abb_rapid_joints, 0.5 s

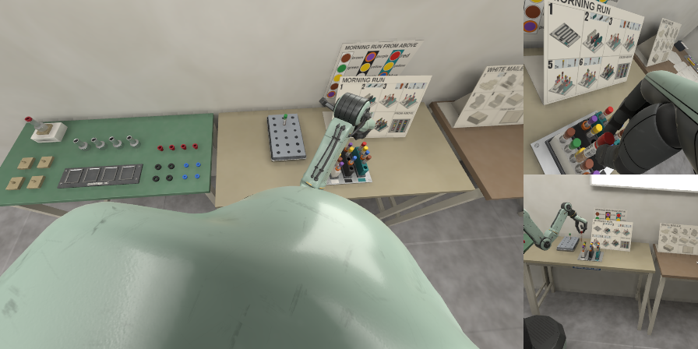R joints 3 22 117 -17 -105 19, 634 -70 246, -1 0 -100, 85 -53 -1, 4, tips 20 40 148, 21 73 151, 8 53 84, -13 50 75. Torso joints 745. Base. Camera 85 27 853, 39 19 -90, 44 -90 0
MoveAbsJ [2.9,21.8,116.7,-17.3,-104.9,19.3], vmax, fine, tool0;
g_MoveTo 4.1;
Set_thumb [19.6,39.7,148.2];
Set_index [21.5,73.1,150.5];
Set_middle [7.8,52.7,84.5];
Set_ring [-13.4,49.5,74.7];
Set_torso [744.6];
Set_base [0.0,0.0,0.0];

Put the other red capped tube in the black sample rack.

MoveAbsJ [14.2,23.1,113.3,-11.2,-100.7,12.3], vmax, fine, tool0;
g_MoveTo 0.0;
Set_thumb [20.2,42.3,147.7];
Set_index [21.8,70.3,149.7];
Set_middle [7.8,52.6,84.3];
Set_ring [-13.4,49.0,75.3];
